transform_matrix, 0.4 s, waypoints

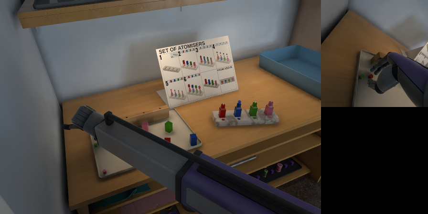R 871 78 828, 0 0 -100, 69 -72 0, 20, tips 15 30 122, 24 66 123, 6 65 123, -9 31 78, -18 32 70. Base. Camera 170 331 1466, 63 -52 -57, -66 -75 -5
matrix: 0.722 0.692 0.001 0.871 0.692 -0.722 0.005 0.078 0.004 -0.003 -1.000 0.828; gripper: 0.020; thumb: 0.015 0.030 0.122; index: 0.024 0.066 0.123; middle: 0.006 0.065 0.123; ring: -0.009 0.031 0.078; little: -0.018 0.032 0.070
base: 0.000 0.000 0.000

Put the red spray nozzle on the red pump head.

matrix: 0.722 0.692 0.001 0.870 0.692 -0.722 0.005 0.077 0.005 -0.003 -1.000 0.819; index: 0.024 0.065 0.123; ring: -0.009 0.031 0.077
